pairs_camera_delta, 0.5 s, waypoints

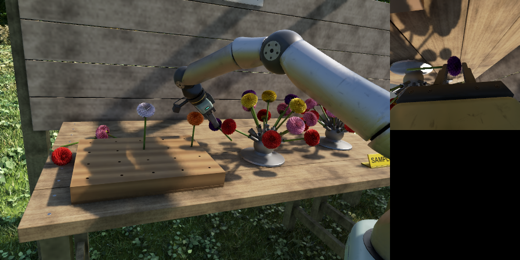R 72 -32 1003, 48 65 59, -38 -46 81, 34. Base. Camera 349, 8 -95 -30

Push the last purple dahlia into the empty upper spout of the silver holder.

position x=-16 y=-83 z=-18 rotation rx=+8.1 ry=+4.1 rz=-2.8 grip=-4 | base forward=+0 left=+0 turn_left=+0.0
